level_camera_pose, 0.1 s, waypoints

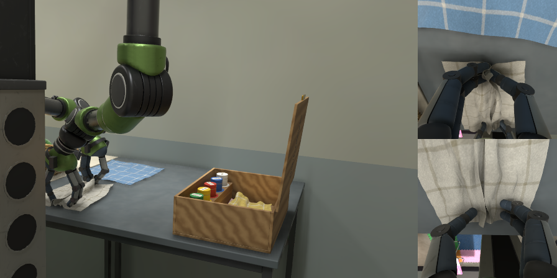R -400 383 1033, 1 100 0, 98 -1 -20, 40, tips 0 -27 146, 12 30 147, -12 30 147. L -366 382 1223, -1 100 0, 94 1 -34, 0, tips 0 7 141, 12 -6 144, -12 -5 145. Base. Camera 1200, 1 18 98, 100 -5 0
R400596508501600500598499480040t500500500i500500500m500500500 L408596556499600500594501466000t500500500i500500500m500500500 B500500500

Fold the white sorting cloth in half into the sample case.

R400597508501600500598499480022t500508499i500499500 Lt500486493i500512494m500516491 B500501500
